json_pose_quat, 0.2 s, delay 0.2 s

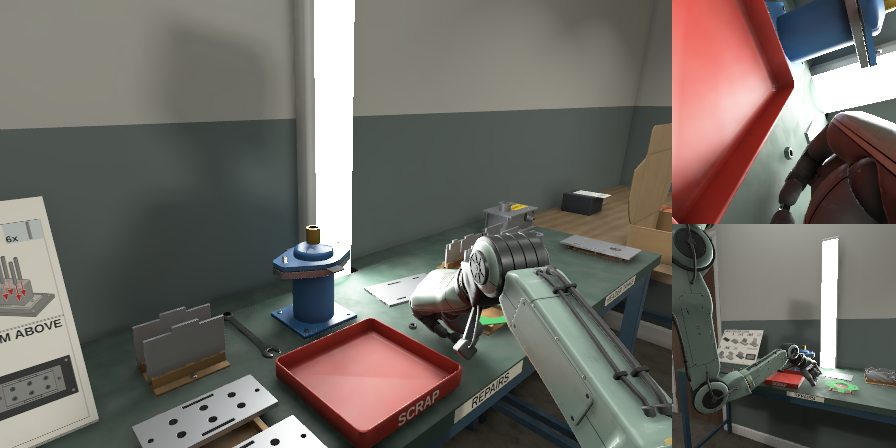R 600 -93 11, 25 -48 -84, 92 39 5, 0, tips 23 42 129, 24 68 131, 8 54 77, -14 51 68. Base. Camera 54 292 396, 91 -30 -28, -32 -95 0
{"arm": {"position": [0.600, -0.093, 0.011], "rotation": [0.247, 0.534, 0.798, -0.135], "gripper": 0.000, "thumb": [0.023, 0.042, 0.129], "index": [0.024, 0.068, 0.131], "middle": [0.008, 0.054, 0.077], "ring": [-0.014, 0.051, 0.068]}, "base": [0.000, 0.000, 0.000]}

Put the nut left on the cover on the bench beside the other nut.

{"arm": {"position": [0.600, -0.093, 0.004], "rotation": [0.249, 0.533, 0.797, -0.139], "gripper": 0.001, "thumb": [0.023, 0.047, 0.126], "index": [0.026, 0.061, 0.128], "middle": [0.008, 0.054, 0.076], "ring": [-0.014, 0.052, 0.067]}}
